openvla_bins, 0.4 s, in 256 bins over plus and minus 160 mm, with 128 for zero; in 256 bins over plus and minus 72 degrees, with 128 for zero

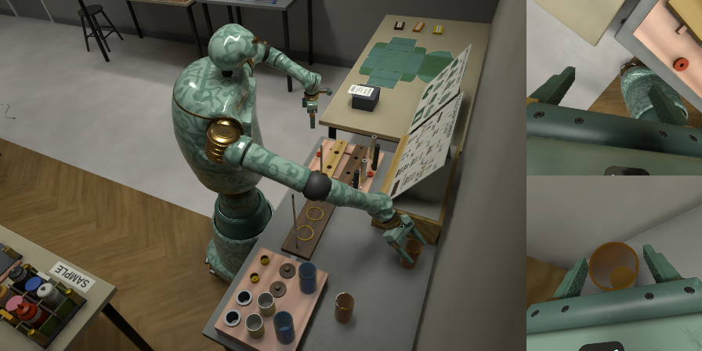R 531 263 1276, 63 77 5, -67 59 -45, 82. L 240 -280 1796, 11 69 72, -5 72 -69, 110. Base. Camera 1234, -11 -69 -72

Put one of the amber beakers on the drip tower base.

129 129 128 128 128 128 121 128 128 128 128 128 128 255 128 128 128
